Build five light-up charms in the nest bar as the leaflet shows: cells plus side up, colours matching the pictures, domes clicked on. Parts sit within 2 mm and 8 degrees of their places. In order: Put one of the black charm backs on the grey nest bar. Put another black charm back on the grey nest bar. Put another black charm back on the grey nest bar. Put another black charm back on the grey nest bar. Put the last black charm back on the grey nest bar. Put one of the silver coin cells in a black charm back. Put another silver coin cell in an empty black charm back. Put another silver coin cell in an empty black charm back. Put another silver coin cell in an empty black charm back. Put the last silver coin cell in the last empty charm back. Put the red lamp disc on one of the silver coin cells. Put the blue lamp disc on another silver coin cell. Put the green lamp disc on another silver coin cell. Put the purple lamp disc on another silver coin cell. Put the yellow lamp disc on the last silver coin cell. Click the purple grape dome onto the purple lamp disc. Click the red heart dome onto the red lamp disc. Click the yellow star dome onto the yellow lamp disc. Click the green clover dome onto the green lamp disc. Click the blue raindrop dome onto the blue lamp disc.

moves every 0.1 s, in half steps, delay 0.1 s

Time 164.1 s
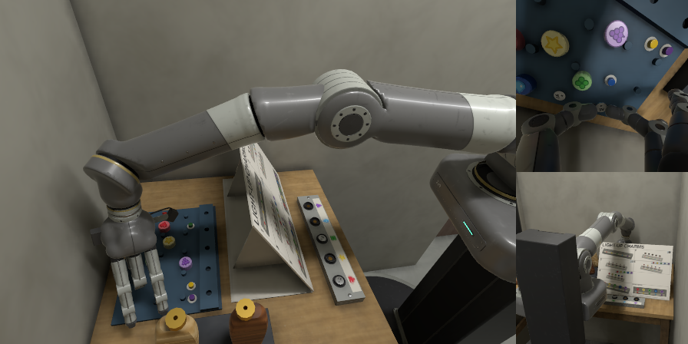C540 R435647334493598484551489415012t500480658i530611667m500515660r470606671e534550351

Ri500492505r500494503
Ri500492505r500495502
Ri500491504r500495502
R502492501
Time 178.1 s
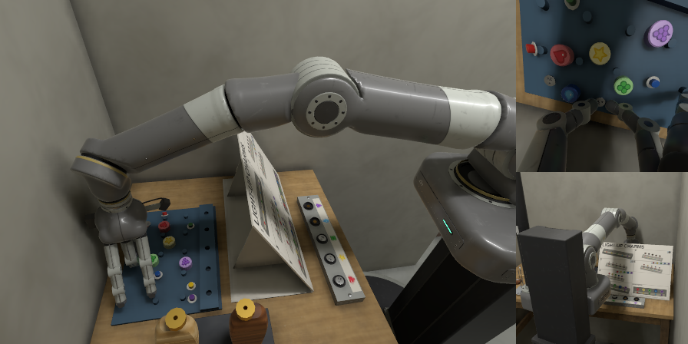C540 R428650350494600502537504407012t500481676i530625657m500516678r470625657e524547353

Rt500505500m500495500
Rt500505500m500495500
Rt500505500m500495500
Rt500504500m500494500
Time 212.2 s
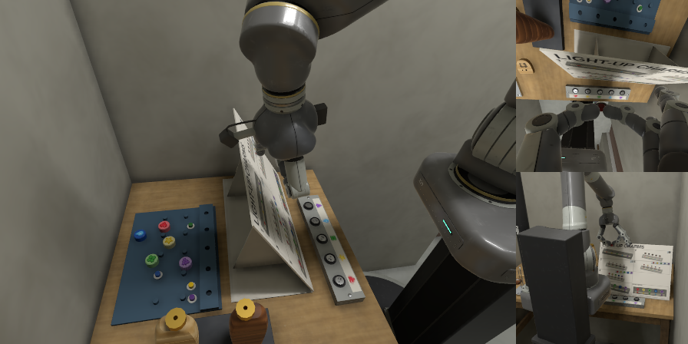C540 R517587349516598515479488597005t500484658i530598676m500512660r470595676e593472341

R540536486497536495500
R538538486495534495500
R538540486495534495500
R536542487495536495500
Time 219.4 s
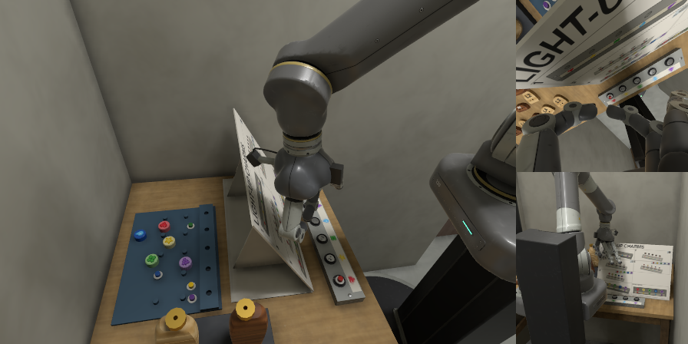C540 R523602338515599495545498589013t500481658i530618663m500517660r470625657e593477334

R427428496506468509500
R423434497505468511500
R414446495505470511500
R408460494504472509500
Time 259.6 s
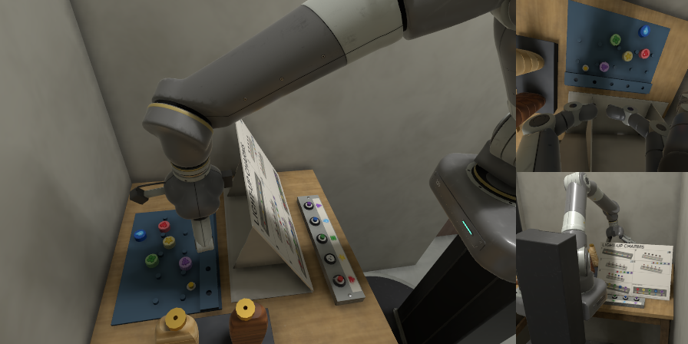C540 R473617341498599514472486595012t500481658i530625657m500516660r470625657e561501328

R475586465
R478574470
R484558477
R490546486
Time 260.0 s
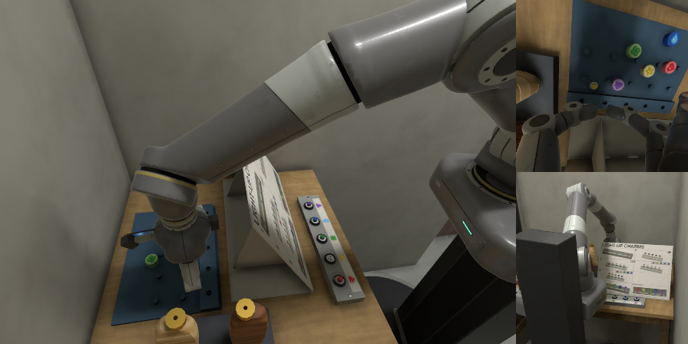C540 R467636334497599514472486595012t500481658i530625657m500516660r470625657e552515323

R496534493
R498526499
R500516500
R500504502500498502500
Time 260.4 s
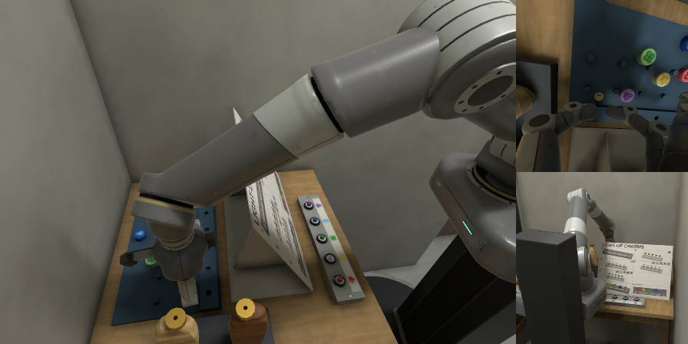C540 R466645331497599513472486595012t500481658i530625657m500516660r470625657e549520322

hold
hold
R500508500
R500516500
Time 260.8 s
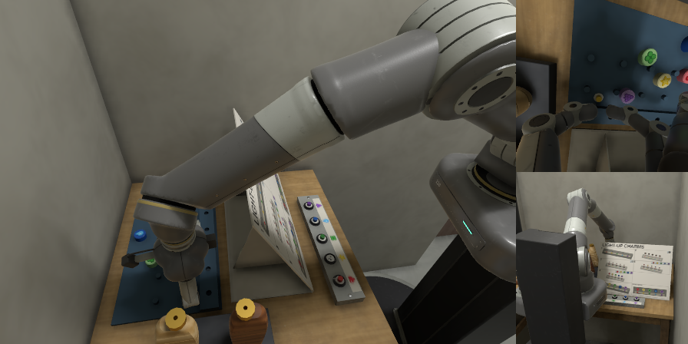C540 R466645332496599514472486595012t500481658i530625657m500516660r470625657e549520322

R500520500
R500522500
R500522500
R500520500
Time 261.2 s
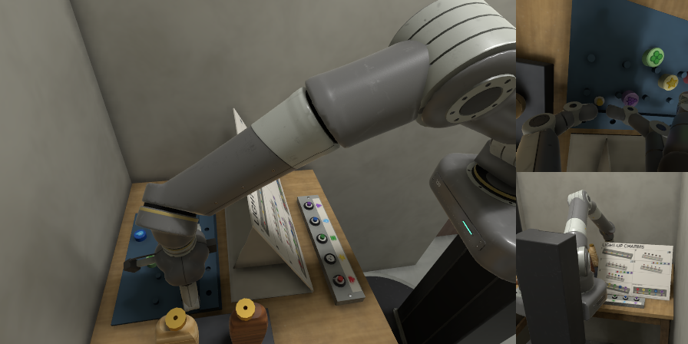C540 R466649332496599514472486595012t500481658i530625657m500516660r470625657e548523322

R502516500
R502512501
hold
hold
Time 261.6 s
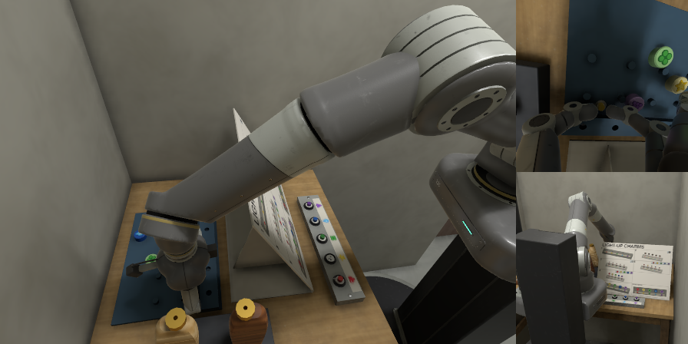C540 R466653332496599514472486595012t500481658i530625657m500516660r470625657e547525321

Rt500504500m500496500
Rt500505500m500495500
Rm500495500
Rt500504500m500495500
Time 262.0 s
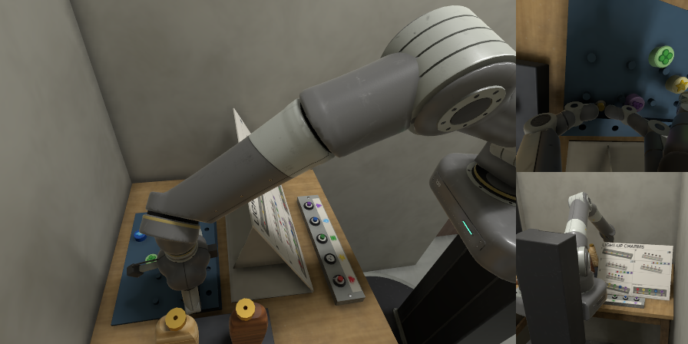C540 R466653332496599514472486595007t500483658i530625657m500514660r470625657e547525321

R500500500t500499500m500498499
Rt500501498i500497503m500496497r500497503
R500500500t500502498i500493506m500494496r500493506
R500492500t500503498i500493506r500493506
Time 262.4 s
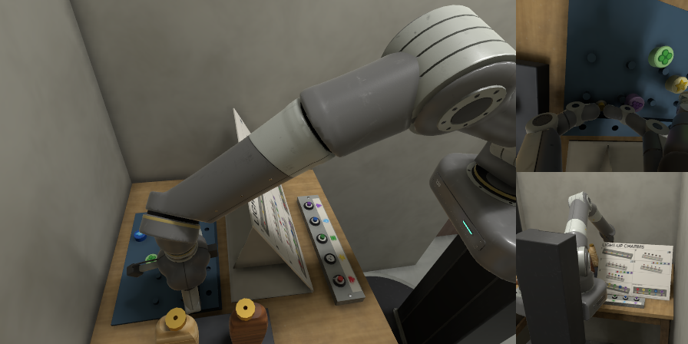C540 R466653332496599514472486595005t500484658i530624657m500512660r470624657e547525321

R500484500t500504498i500492506m500494497r500492506
R500474500i500492506r500492506
R500470500i500492506r500492506
R500472500i500492505r500492505
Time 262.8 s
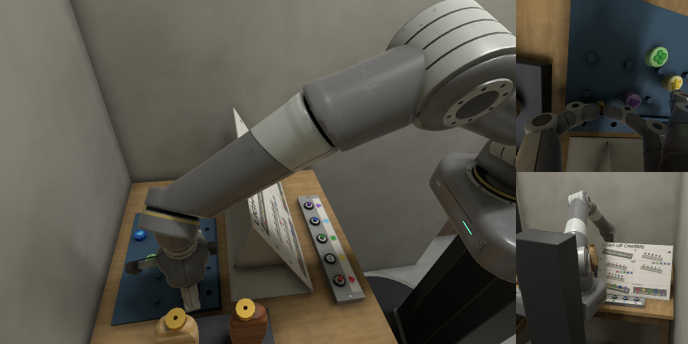C540 R466650332496599514472486595005t500484658i530615665m500512660r470615665e548523322

R500480500i500492505r500492505
R500490500i500493504r500492505
Ri500493504r500492505
hold
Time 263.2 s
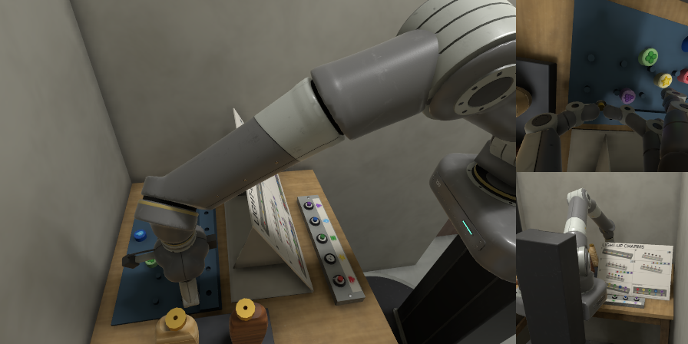C540 R466645332496599514472486595005t500484658i530604672m500512660r470604672e550520322

Ri500495502
R500496500
R502484501i500497501
R506468500i500496501
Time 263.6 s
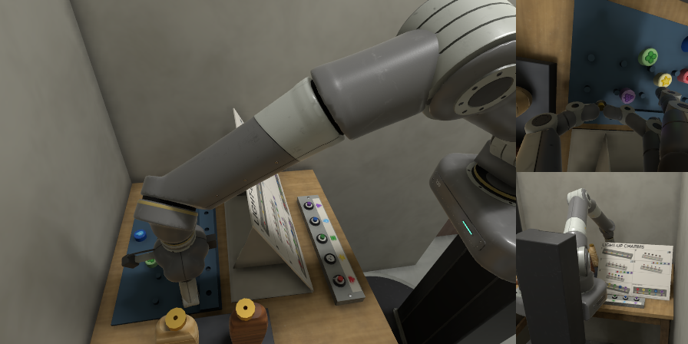C540 R466645332496599514472486595005t500484658i530598675m500512660r470599675e550520322

R510448499
R515432500
R521414501
R526404504
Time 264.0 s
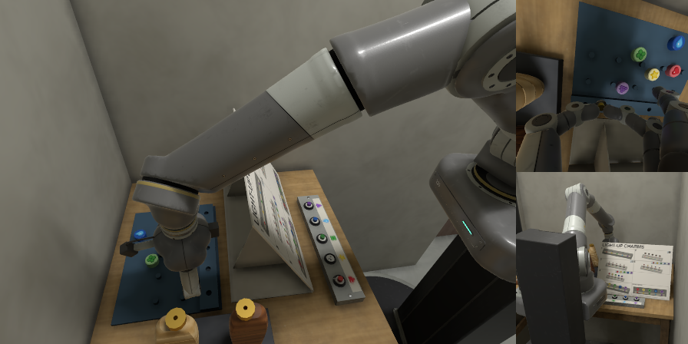C540 R468634332496599513472486595005t500484658i530594676m500512660r470599675e554512322

R530398503
R530398505
R534396506
R539398507
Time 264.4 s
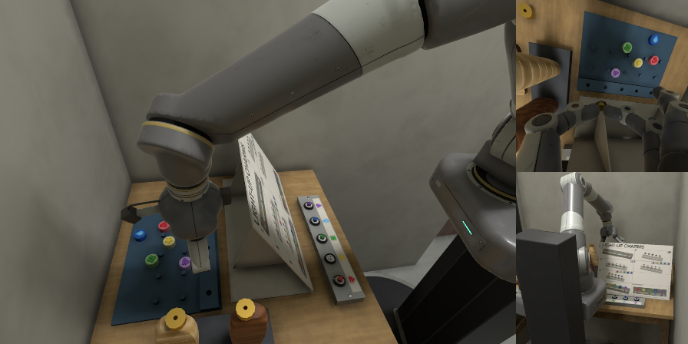C540 R474612332495599513472486595005t500484658i530594676m500512660r470599675e565498324

R543402508
R549408508500502498500
R561418512500510498500
R569434513499518496500
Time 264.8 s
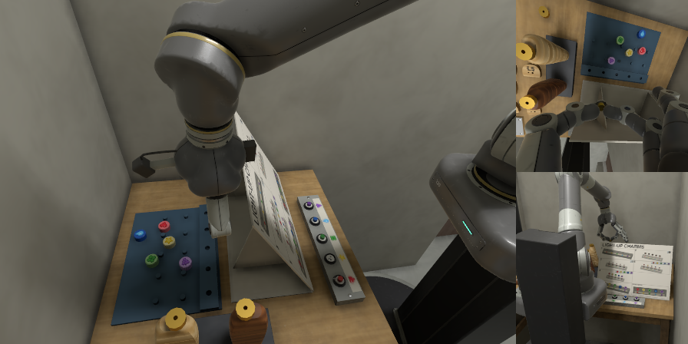C540 R486588334495599513473486595005t500484658i530594676m500512660r470599675e583482330

R576462516499524496500
R579494517499526496500
R583526518499528496500
R585550518497532497500
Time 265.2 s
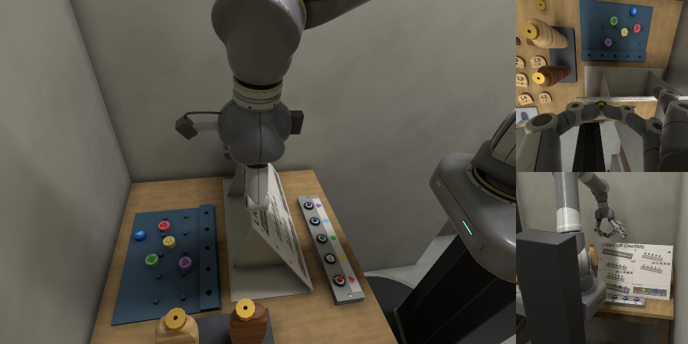C540 R501581337498599512488488599005t500484658i530594676m500512660r470599675e594476334

R579566519498536499500
R573574519498536499500
R568580518496536499500
R566582516496536501500
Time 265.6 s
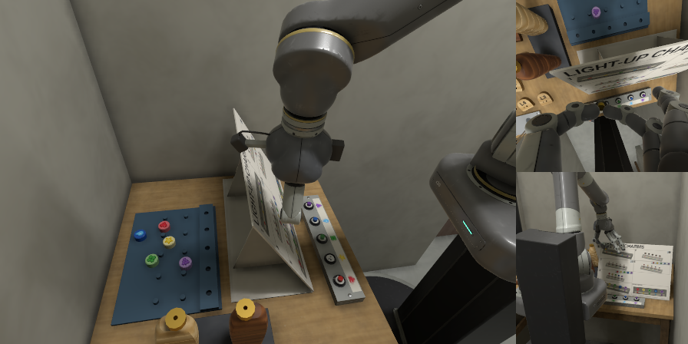C540 R519595341502600510515490598005t500484658i530594676m500512660r470599675e600473337

R564584517498536500500
R562586515498536500500
R558586516496534501500
R558586518496534501500
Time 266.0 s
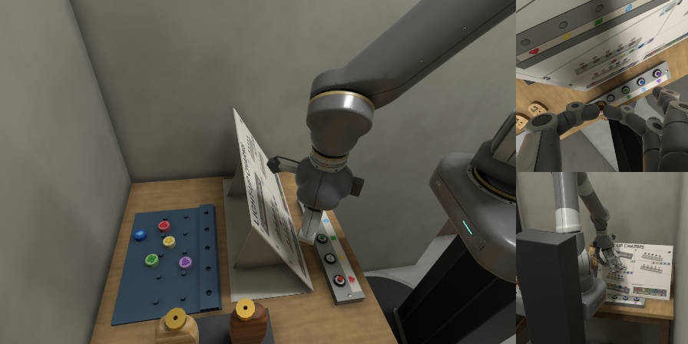C540 R533614344504600506542493590005t500484658i530594676m500512660r470599675e598474336

R556584517497532503500
R551578516499526502500
R540566513498520500500
R532552511498516500500
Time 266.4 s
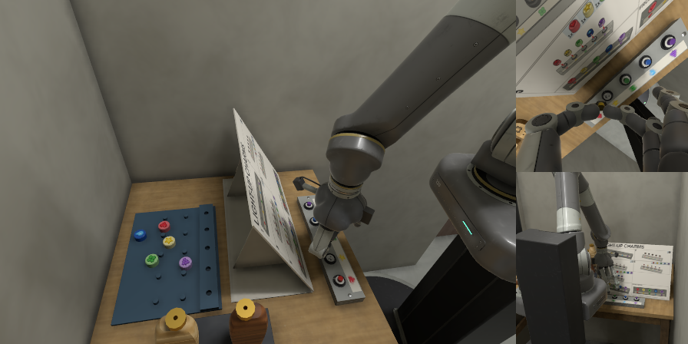C540 R545634348504600504562495578005t500484658i530594676m500512660r470599675e589478333

R520542507499510502500m500495498
R509534502
R502528500
R500522500
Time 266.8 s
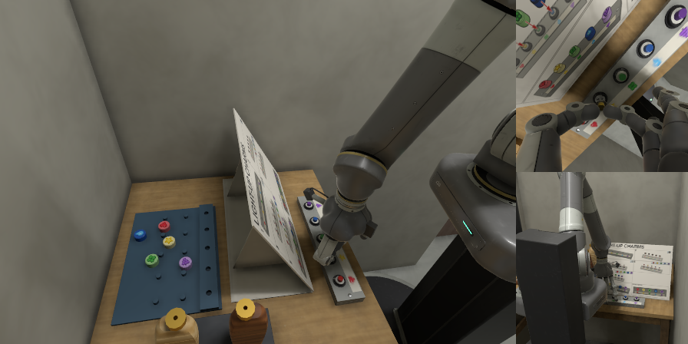C540 R550644349503600502569496573005t500484658i530594676m500512660r470599675e581483334

R500516500
R500512500m500496498
Rt500501499m500499499
R500502500t500499500m500501500
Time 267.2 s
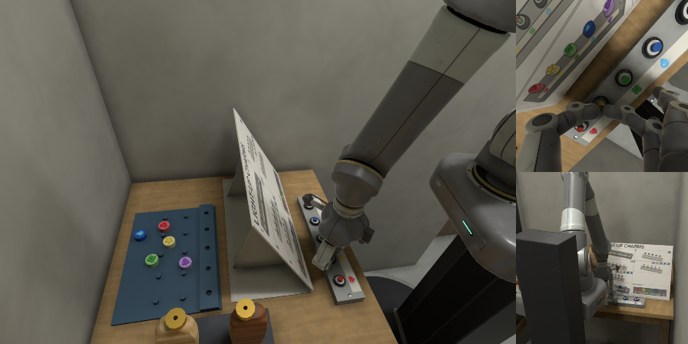C540 R550648349503600502569496573005t500484658i530594676m500512660r470599675e576485335

Rt500497500m500502500
Rt500496500m500504500
hold
Rt500499500i500512494m500503500r500511494
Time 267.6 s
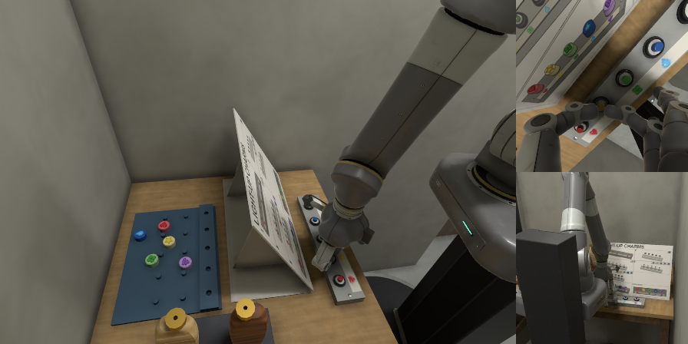C540 R550648349503600502569496573009t500482658i530594676m500514660r470599675e576485335

Ri500517491r500515491
Ri500521488r500512492
Ri500514491r500514489
Ri500511492r500512490
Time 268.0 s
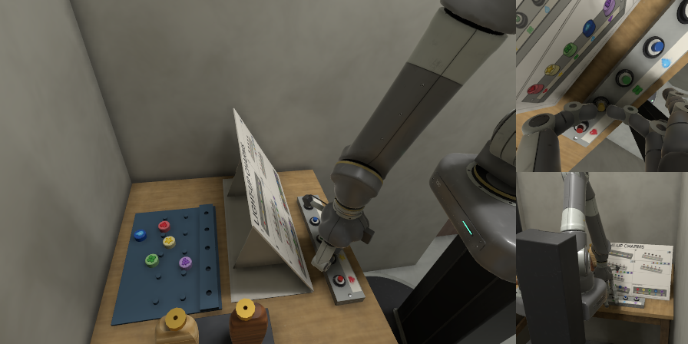C540 R550648349503600502569496573013t500481658i530611667m500517660r470612668e576485335

Ri500509493
Rr500505496
R500498500t500496500m500504500r500505496
R498488500t500491500m500510500r500504496
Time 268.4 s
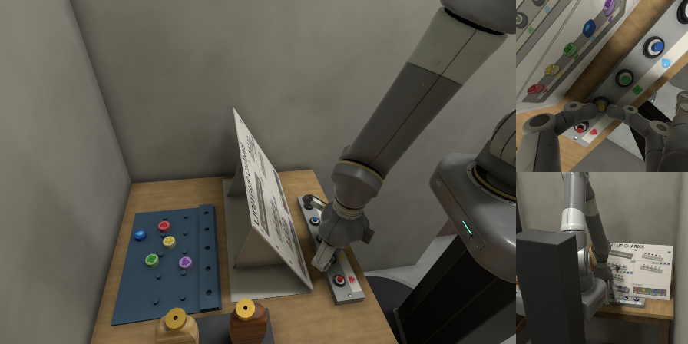C540 R550648349503600502569496573013t500481658i530624658m500517660r470621661e576485335

R498474500500498500500m500509500
R494460500500492500500t500494500r500503497
R485448500500484500500m500502500r500503497
R475432500500476500500
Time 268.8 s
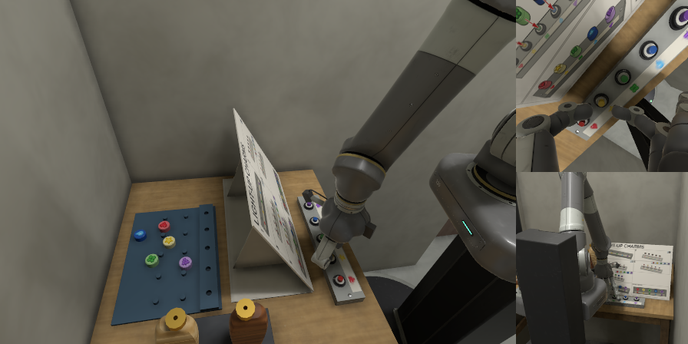C540 R549643349503600502566497575030t500473658i530624657m500526660r470621660e582482334

R468420498500472500500
R464414497500468498500r500503497
R460414498500464498500
R458416498500462500500r500503497
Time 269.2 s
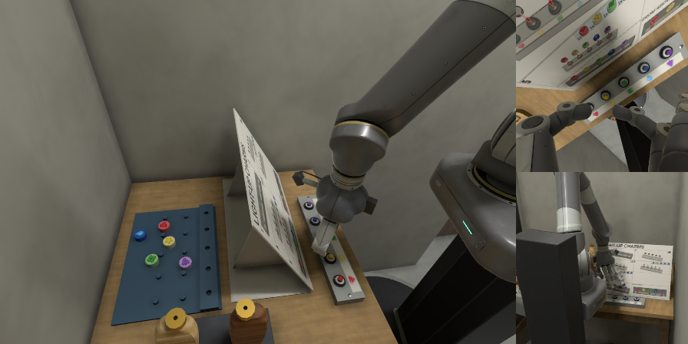C540 R542623349502600502546497589032t500472658i530624657m500526660r470620661e599473339

R456420497502464500500
R453424495502464500500r500503497
R451428494500464498500r500503497
R447432495500464498500r500503497
